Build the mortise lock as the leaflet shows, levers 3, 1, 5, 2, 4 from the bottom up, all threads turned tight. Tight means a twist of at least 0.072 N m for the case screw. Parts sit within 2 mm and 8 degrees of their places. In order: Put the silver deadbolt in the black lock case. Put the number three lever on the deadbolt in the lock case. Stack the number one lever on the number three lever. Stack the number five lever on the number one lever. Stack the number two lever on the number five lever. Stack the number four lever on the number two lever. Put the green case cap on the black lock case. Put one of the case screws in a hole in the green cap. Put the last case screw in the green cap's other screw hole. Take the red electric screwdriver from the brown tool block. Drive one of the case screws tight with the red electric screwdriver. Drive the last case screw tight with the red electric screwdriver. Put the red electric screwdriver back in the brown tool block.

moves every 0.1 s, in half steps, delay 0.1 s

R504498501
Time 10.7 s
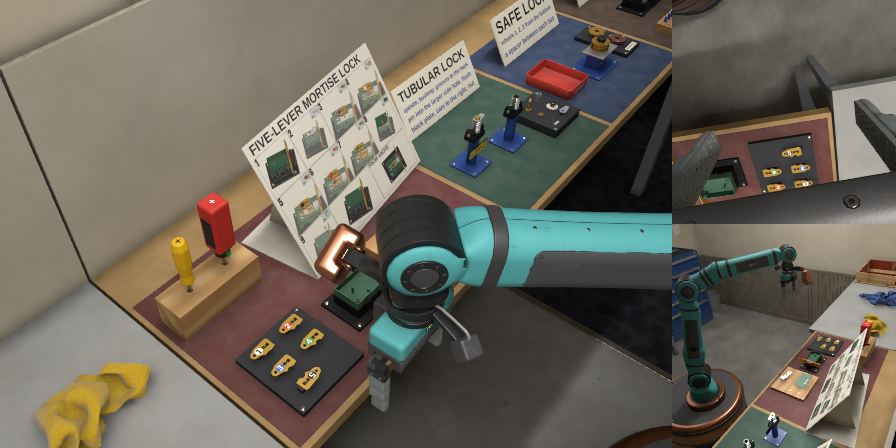C545 R517690370500600500438500421110

B504502500
B515506500
R500498500 B529512501
B542518501
B549521501
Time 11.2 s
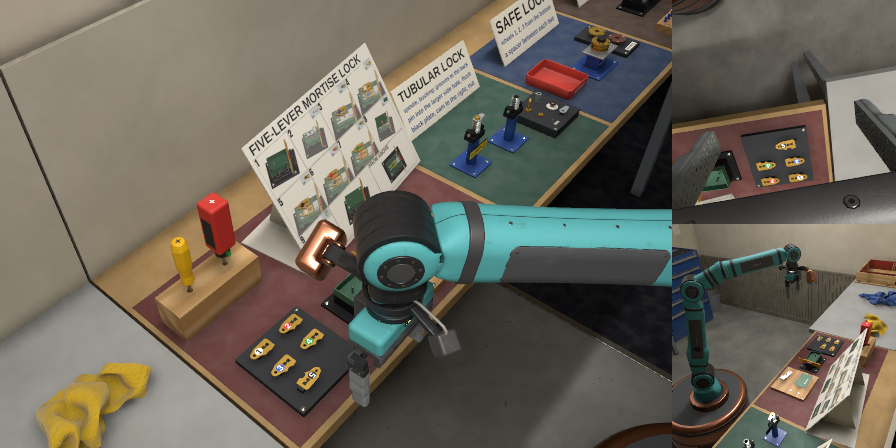C545 R506690373500600500438500421110

B552522501
B549521501
B542518500
B530513500
B516507500
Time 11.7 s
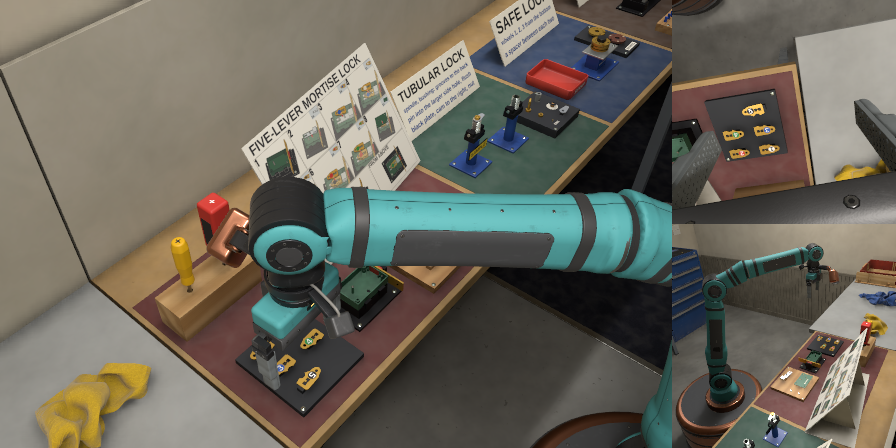C545 R480690379501600500438500421110

hold
hold
hold
hold
hold
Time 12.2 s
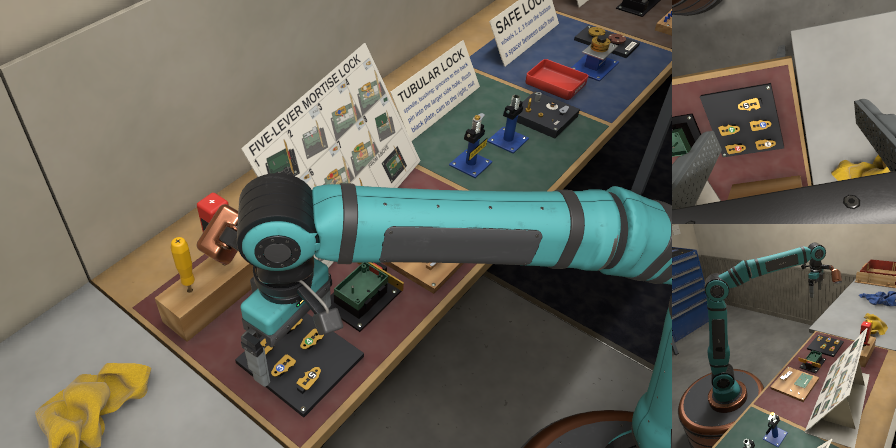C545 R480690379500600500438500421110

hold
R506498503500502500460
R512502514500506500460
R523508528500514500460
R539518554500526500460
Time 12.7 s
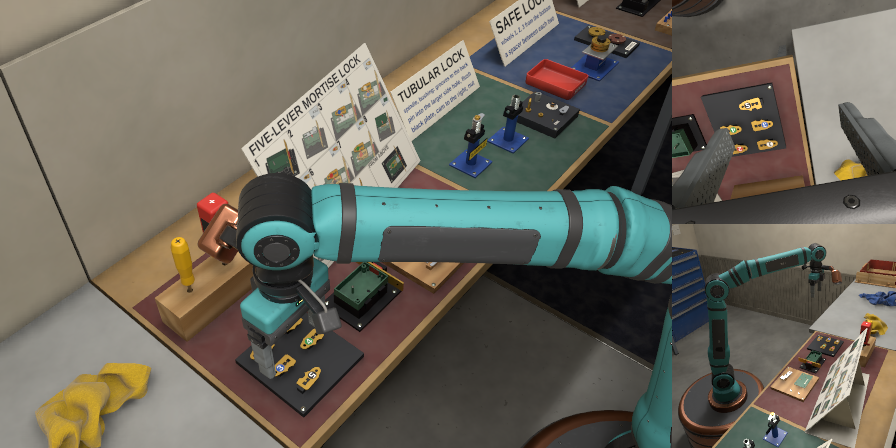C545 R480690381501600500437500423075

R556526575500536500468
R567534593500544500500
R572536600500548500500
R574536602502548500500
R573538604502548500500
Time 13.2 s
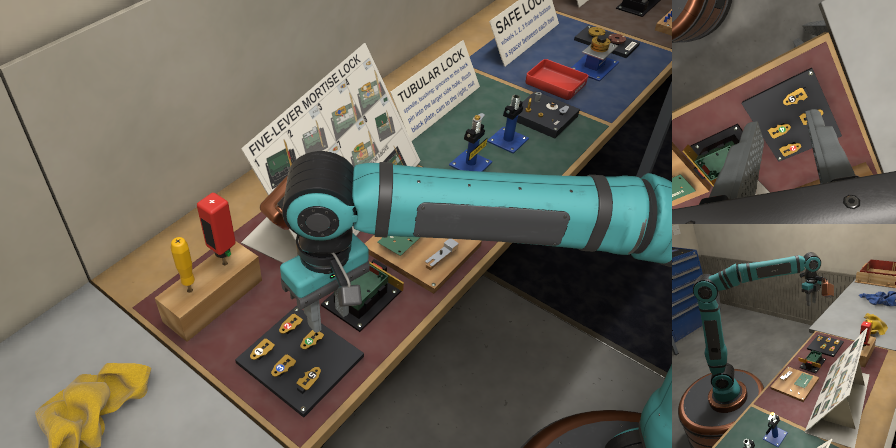C545 R494698401500600499414500448036

R575538604502550500500
R575538604502550500500
R575538604502550500500
R573536604502550500500
R573538604502550500500
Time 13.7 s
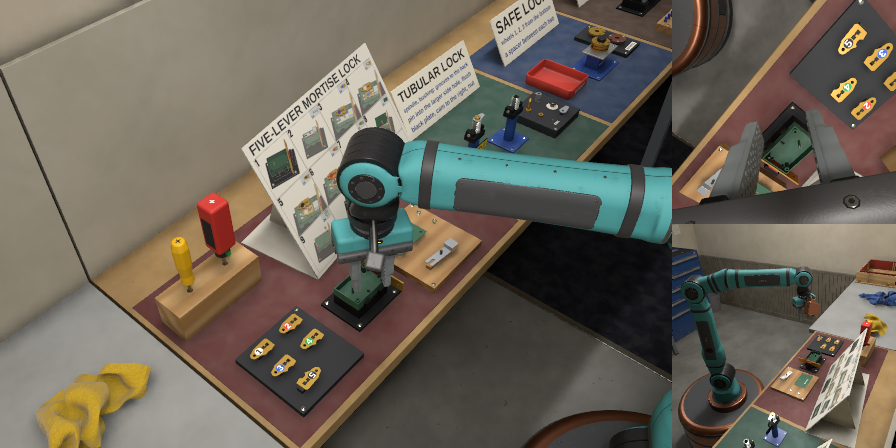C545 R510707425500600499401500485036

R573538604502550500500
R575538604502548498500
R575538604502548498500
R575538604502550498500
R573538604500550498500
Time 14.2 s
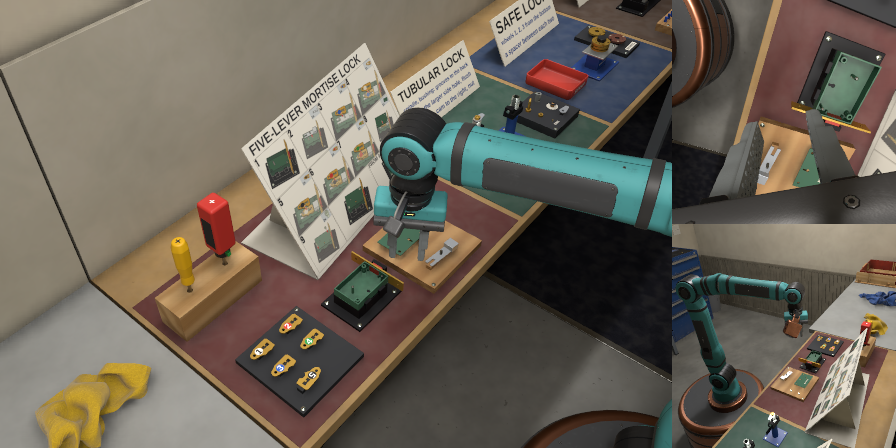C545 R525716446500600499402500520036

R573540604500550500500
R571544604502550500500
R570554597502550498500
R564566590502548498500
R550578574502546498500
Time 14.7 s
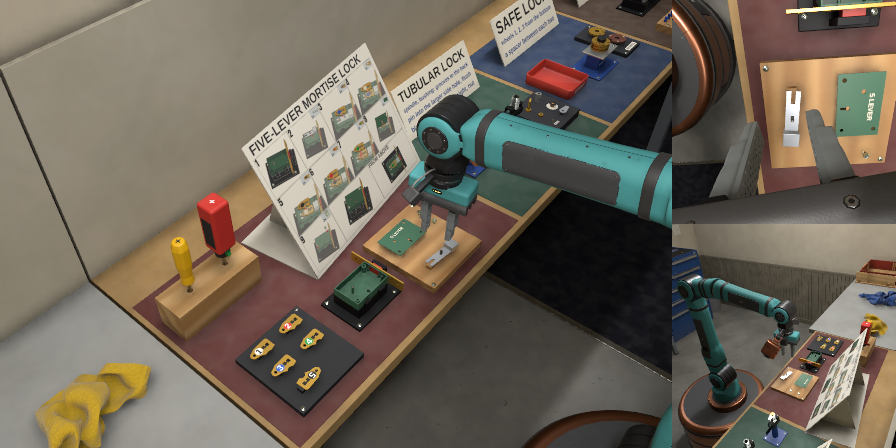C545 R540726469499600499417500556036

R537584553502540498500
R523572530502526498500
R512552514
R503528505
R502512500500502500500
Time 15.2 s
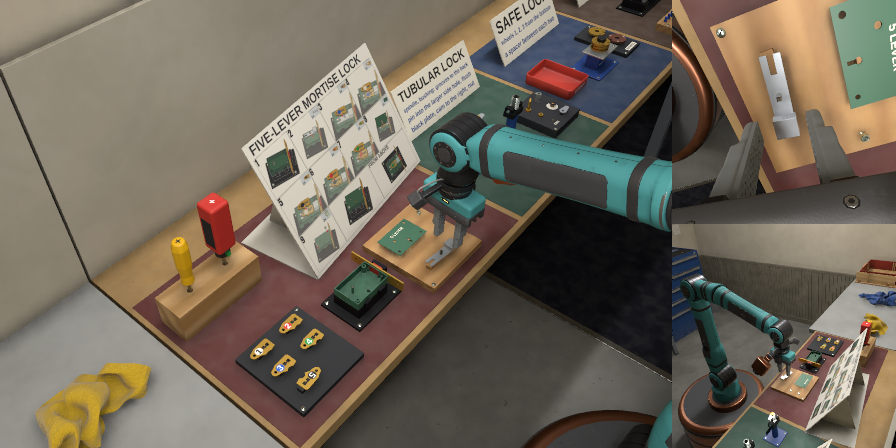C545 R547743478500600500432500573036

hold
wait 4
R500496498
hold
hold
hold
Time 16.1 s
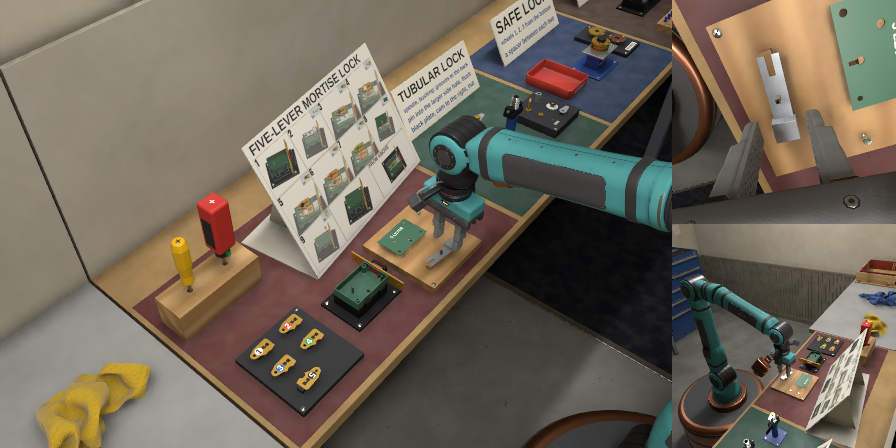C545 R547743478500600500432500574036

R501508496
R501520494
R501526494
R501524496
R502516498
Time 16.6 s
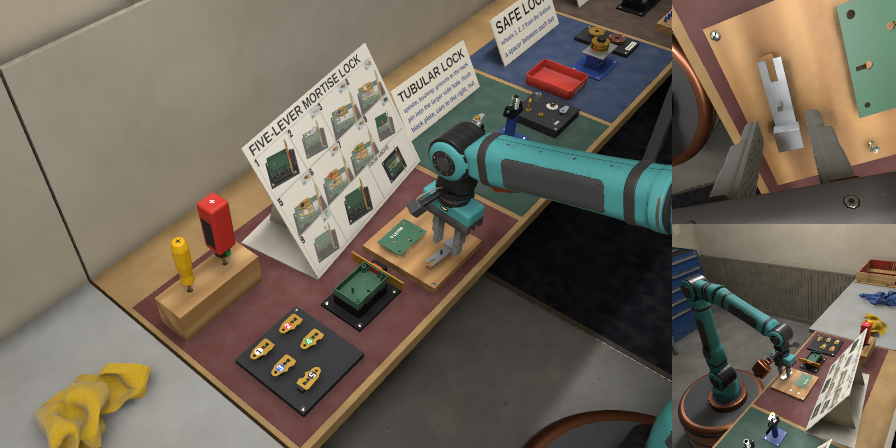C545 R547747478500600500432500573036

R502508500
R502502500
hold
R500498498500500498477
hold
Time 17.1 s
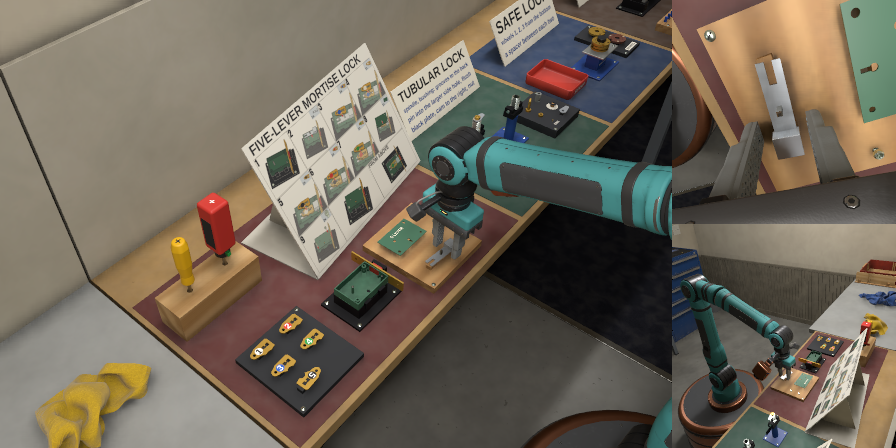C545 R547748478500600500432500574030

hold
hold
R502488498
R502474498502500502492
R500456498502498502500
R495446495
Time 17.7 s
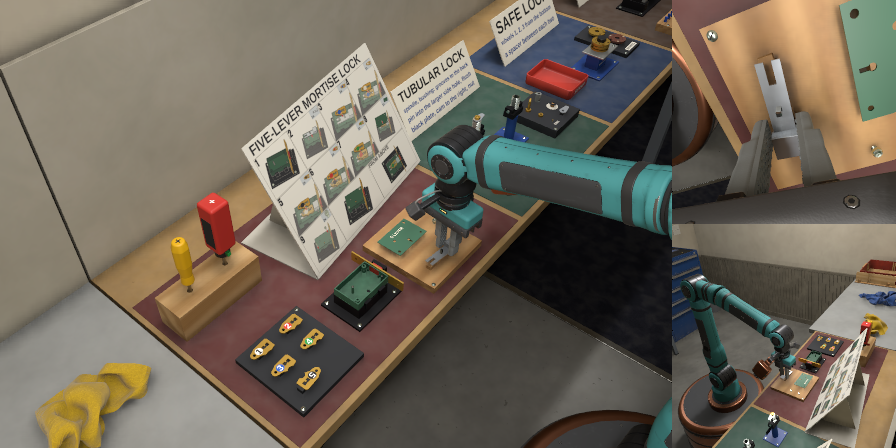C545 R547747478500600500432500573020

R480448488500496500500
R457458478500496500500
R431474464500494500500
R405488451498492500500
R390496442498492500500
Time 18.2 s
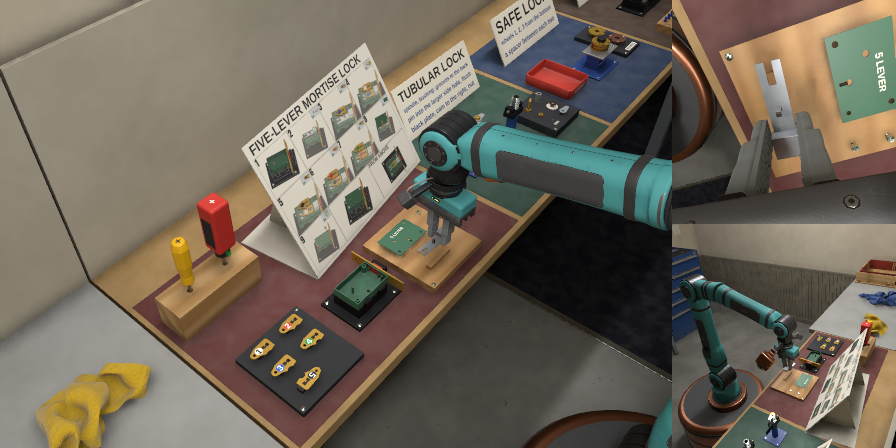C545 R540737474500600501430499572020

R382498441500492500500
R386500442500492502500
R394502445500492502500
R413508454
R439514467500496502500
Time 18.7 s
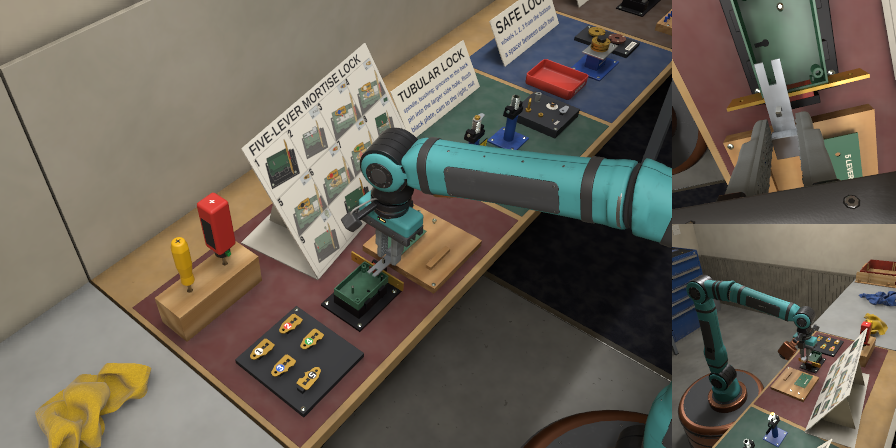C545 R515737462501600501426500567020

R465512482
R487506492
hold
hold
hold
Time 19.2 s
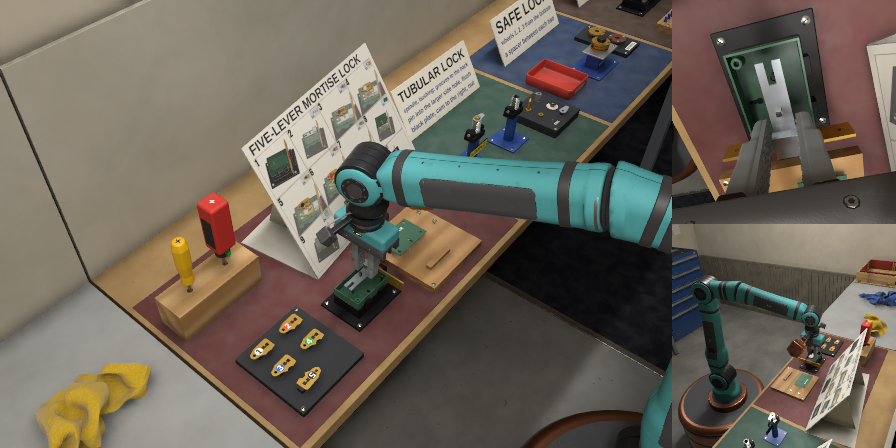C545 R507740457500600500425500566020

hold
hold
R502498500
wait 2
R504500501
R504504503
R504506503498500500500
R504508503
R502510500
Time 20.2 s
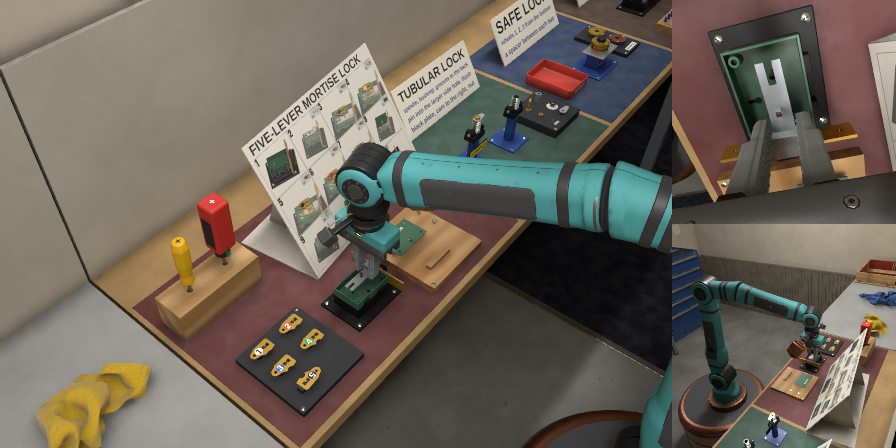C545 R507741458500600500425500566020

R502510500
R502510500
R502510500
R502498500
hold
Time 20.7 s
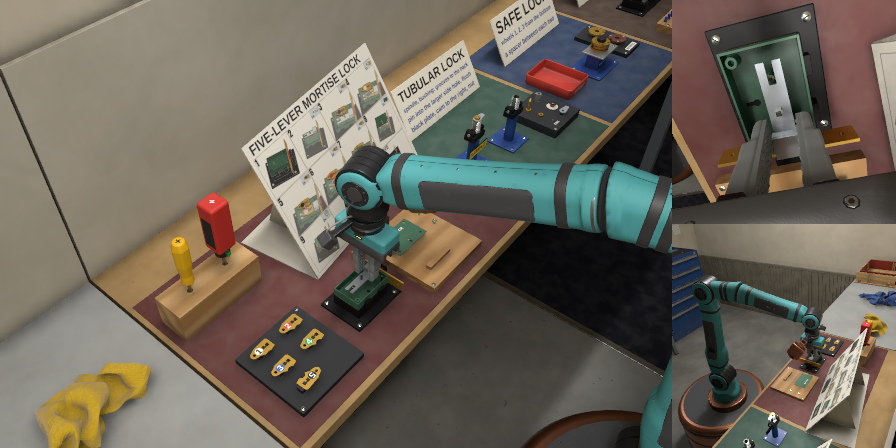C545 R507743458500600500425500566020

hold
R502496498
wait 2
R502494498
R502492500
R502488500
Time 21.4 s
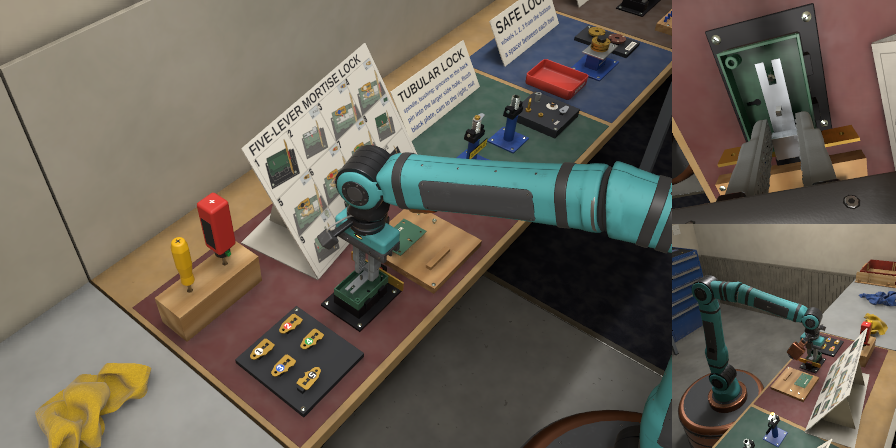C545 R507742458500600499425500566020

R502488500
hold
hold
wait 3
R500498498
R500502498502500500500
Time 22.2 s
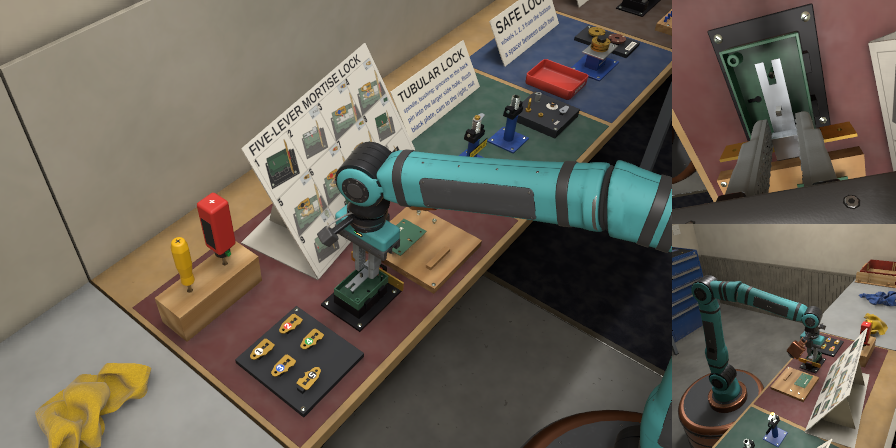C545 R507741458500600500425500566020

R500506498
R502508498
R502510498
R502510500
R502510500
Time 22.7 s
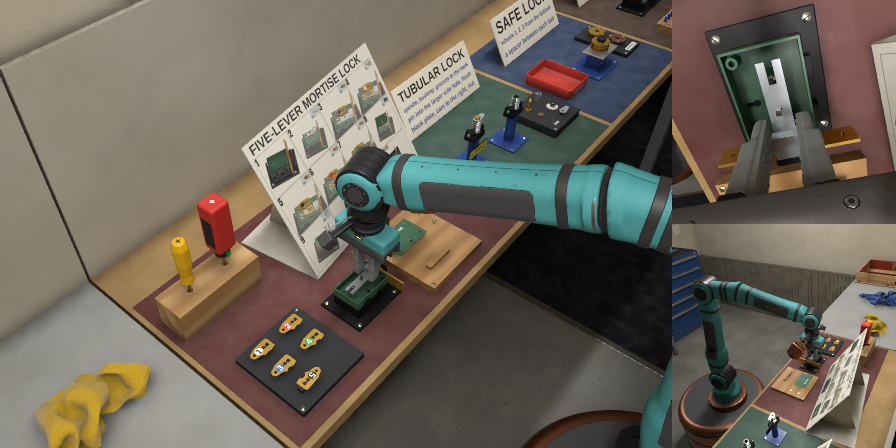C545 R507743458500600500425500566020

R502498500
hold
hold
R502496498
hold
hold
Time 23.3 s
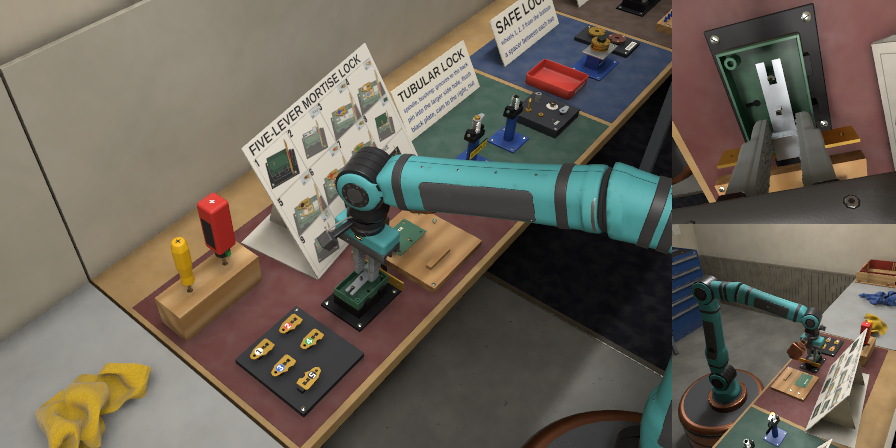C545 R507743458500600500425500566020

R502494498
R502490500
R502486500
R502486500
hold
hold
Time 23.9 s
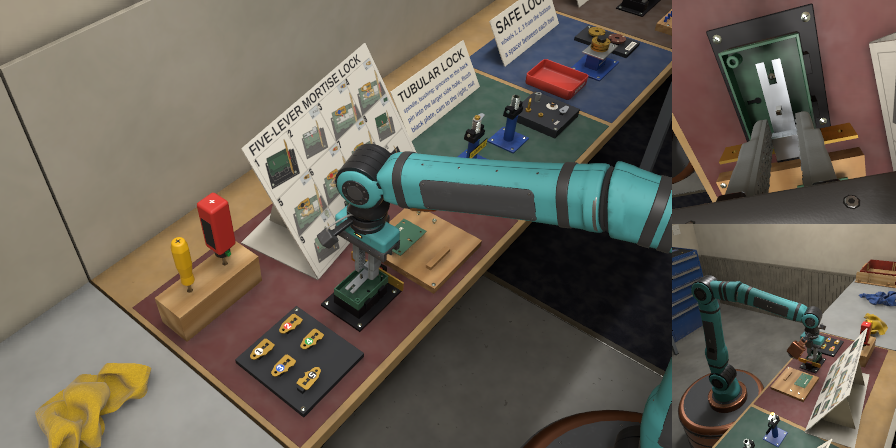C545 R507741458500600500425500566020

hold
R500496498498500502500
R500496498493500507500
R500498498488500512500
R502502500488500510500
R502506500
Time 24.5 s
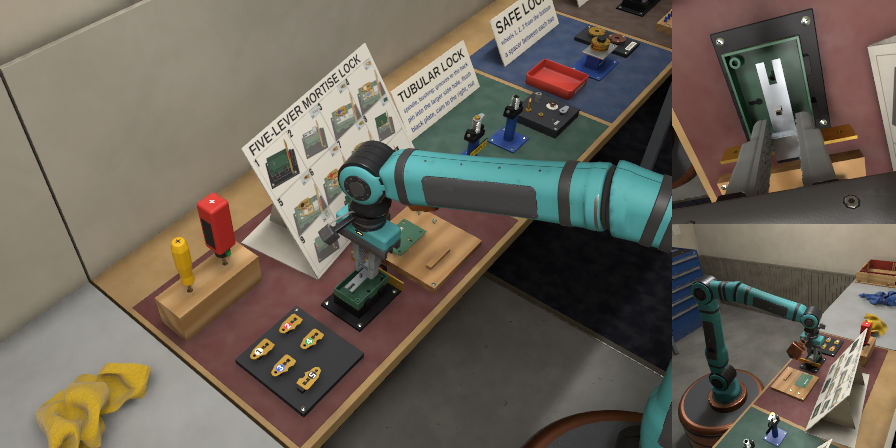C545 R507741458496600495425500566020

R502510500
R502512498
R502510498
R502498498
hold
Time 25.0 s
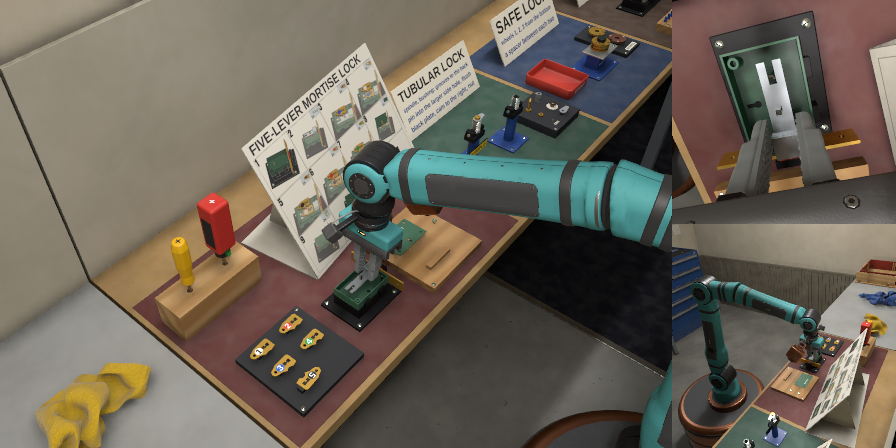C545 R507742458495600494425500566020

hold
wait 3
R502494498
R500490498
R500488498
R500488498
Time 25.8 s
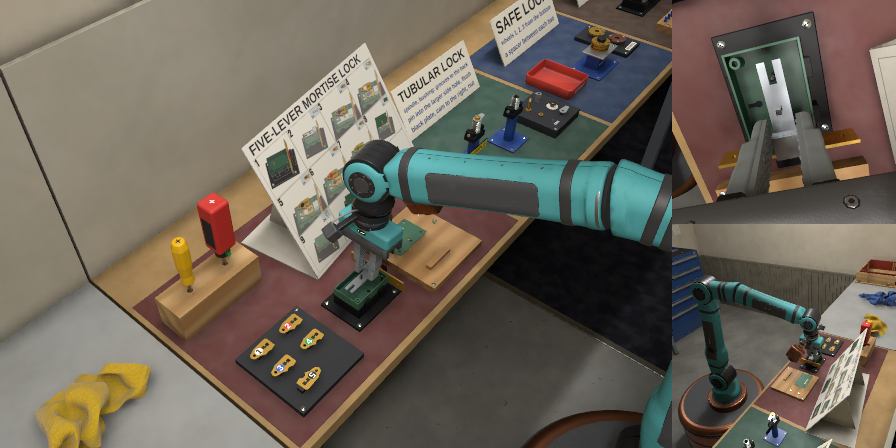C545 R507741458495600493425500566020

hold
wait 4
R502498500
R502502500
R502506500
R502510500
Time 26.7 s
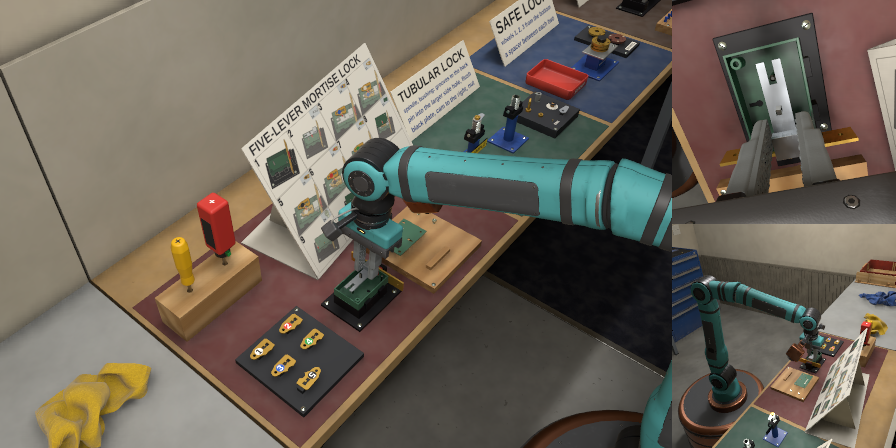C545 R507741458495600493425500566020

R502510498
R502510498
R502510498
R502498500
R502496500
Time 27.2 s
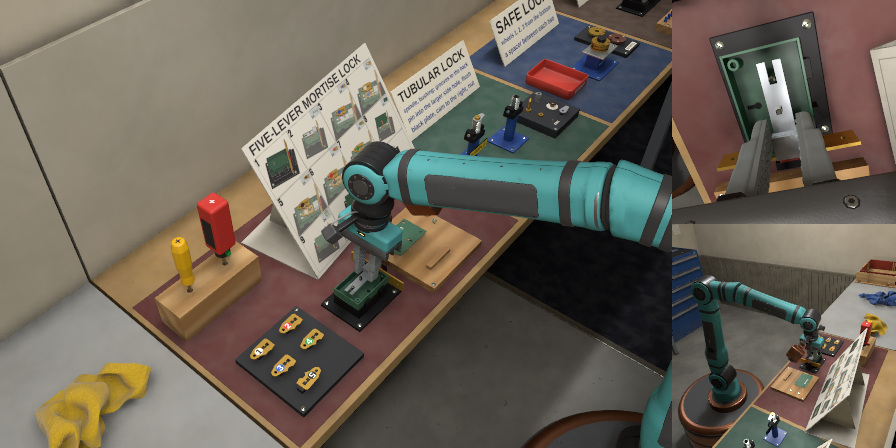C545 R506743458495600494425500566020

hold
R502496498
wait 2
R500494498
R500490498
R500488498
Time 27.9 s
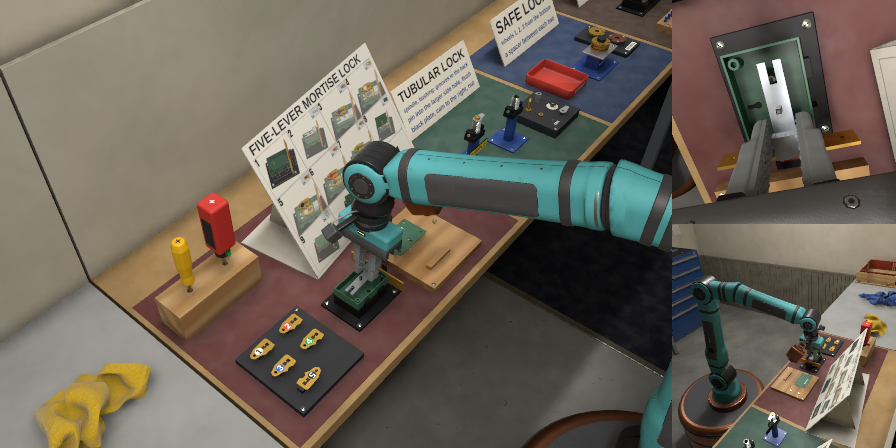C545 R506742458495600493425500566020

R500488498
hold
hold
hold
hold
R502496500493500507500
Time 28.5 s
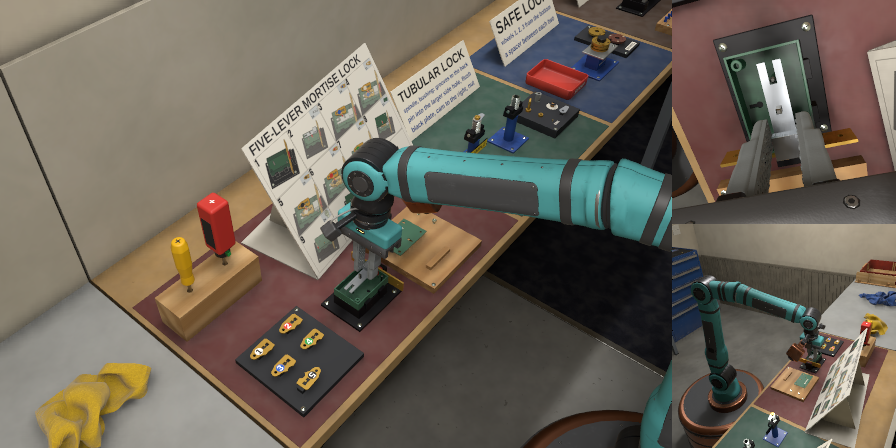C545 R506741457495600493425500566020

R502496500488500512500
R504500501
R502506498495500505500
R502508498
R502510498
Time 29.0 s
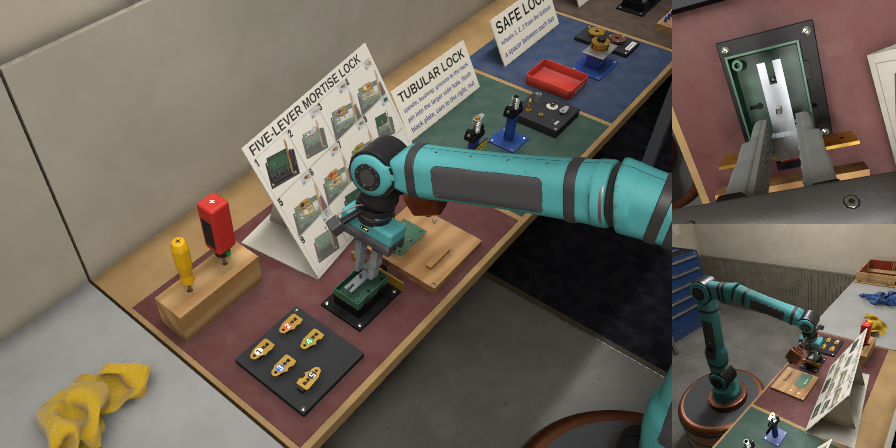C545 R506742457489599488425500566020

R502510500
R500510498
R500508500
R502508498
R502508498
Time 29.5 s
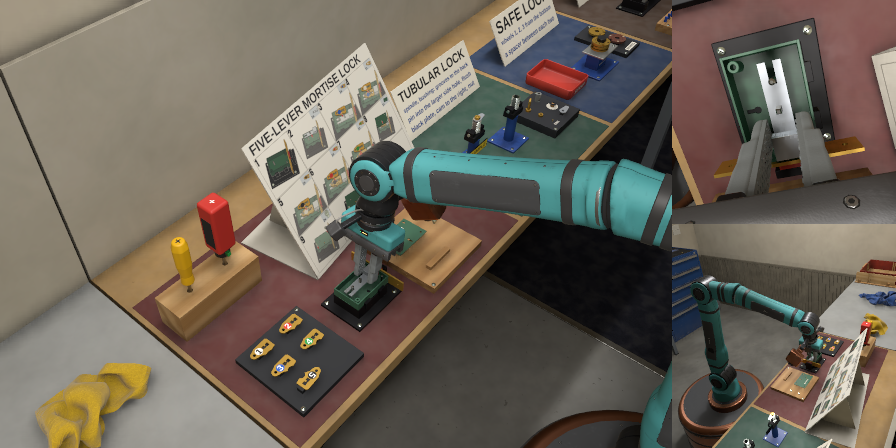C545 R506744457489599488424500566020

R502510498
hold
hold
hold
R502498500500500500510
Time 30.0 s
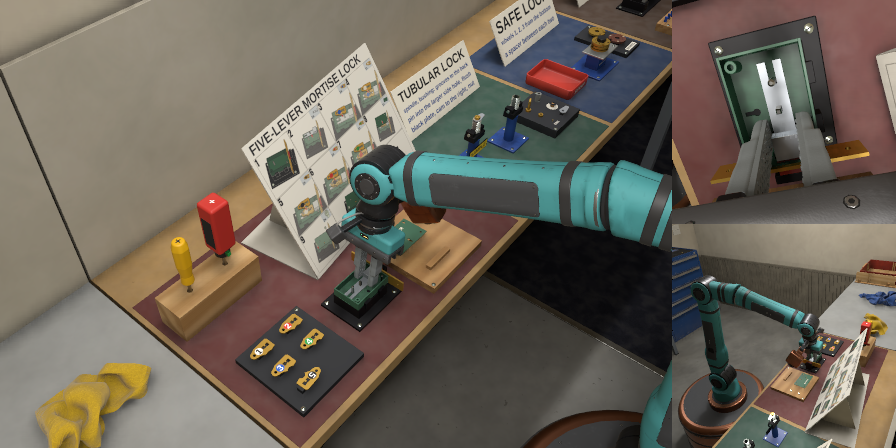C545 R506746457489599488425500566020

R502498500500500500504
hold
hold
R500496500
R502482498
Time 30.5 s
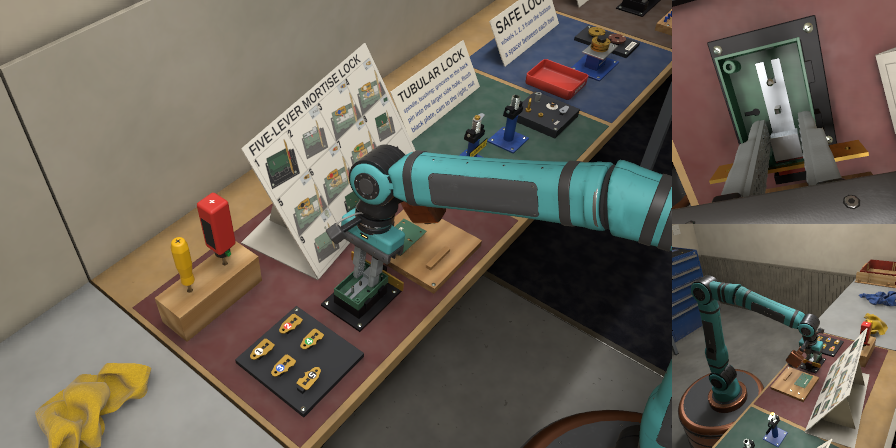C545 R506746457489599488425500566024

R500468498
R497452493
R492446486502500500500
R478456472502500498500
R465472455505500497513
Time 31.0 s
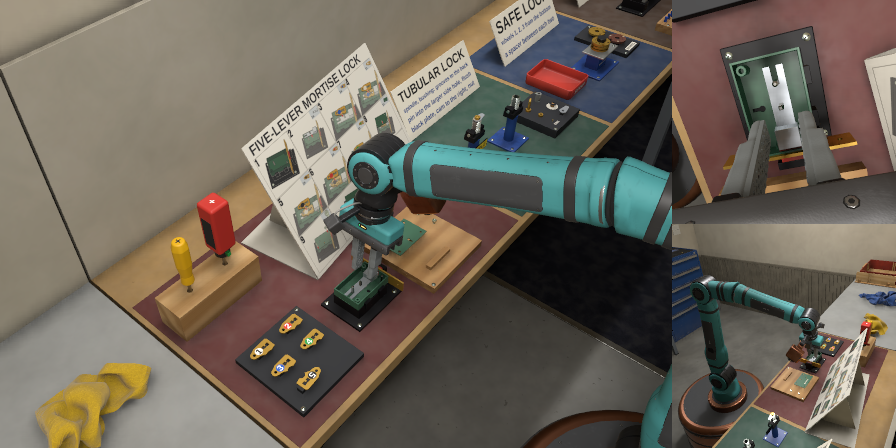C545 R505737455490599488425500566024

R446488436505500495500
R435496420505500495500
R427500408505500495500
R425500406507500495500
R425502406507498495500
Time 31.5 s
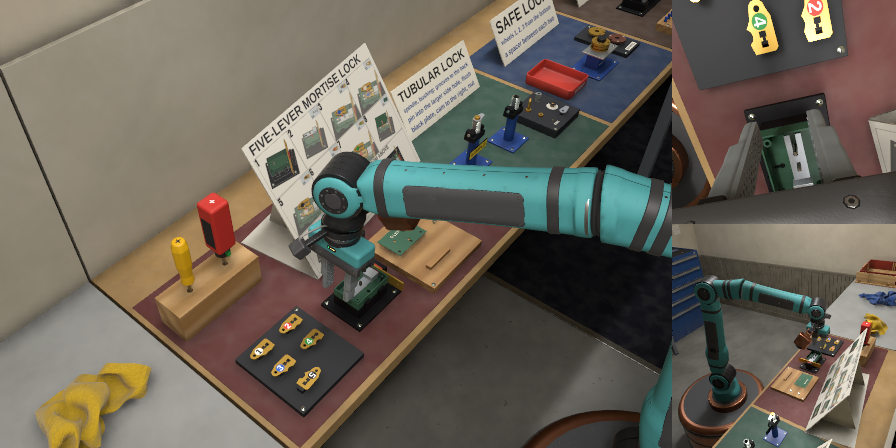C545 R490736438494600493425500566037

R423502405507500495500
R425504408505500495500
R428506412505500495500
R442516427505500497500
R457526444505500497500
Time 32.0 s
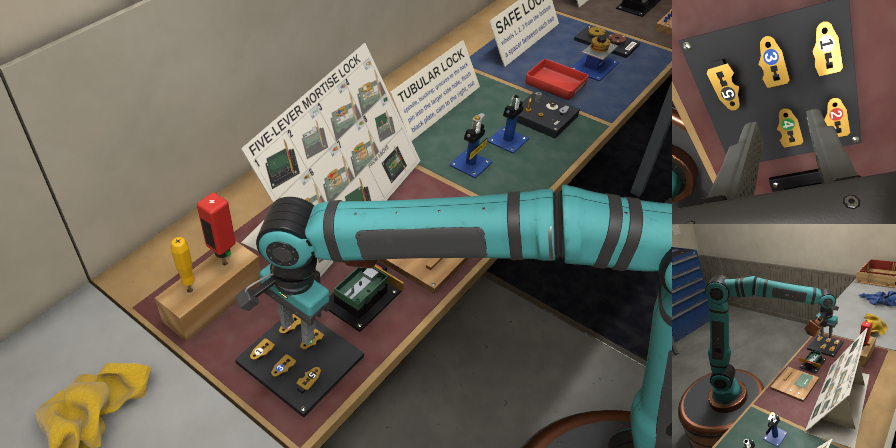C545 R475738419498600498425500566037

R475532467
R487532483
R497522495
hold
R504500499500498500500
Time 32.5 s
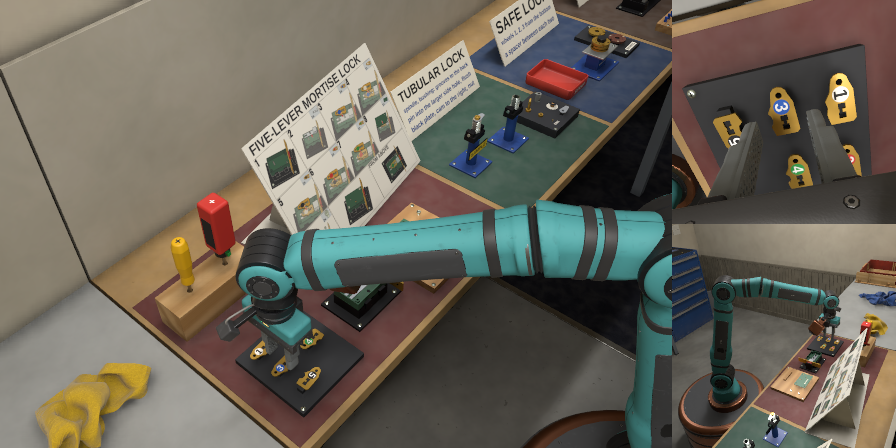C545 R470744413500600500425500566037

hold
hold
R504510501
R504520503500502500500
R504526503
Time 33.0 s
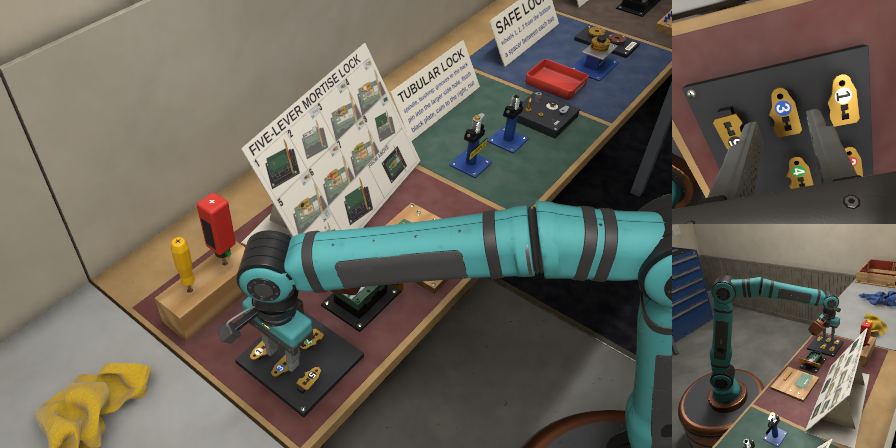C545 R470746413500600500424500565037

R504522503
R504514501
R502508500
hold
hold
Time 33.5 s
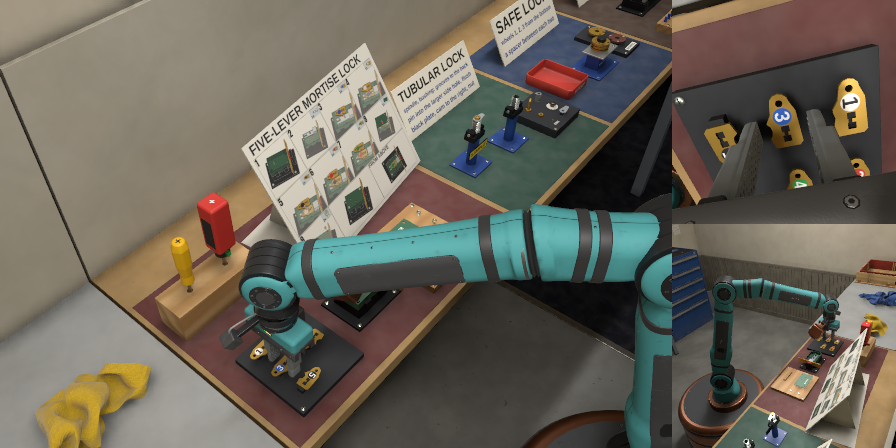C545 R470750414500600500425500566037

R502498500500500500481
hold
hold
hold
R504494501
R504482501500500500494
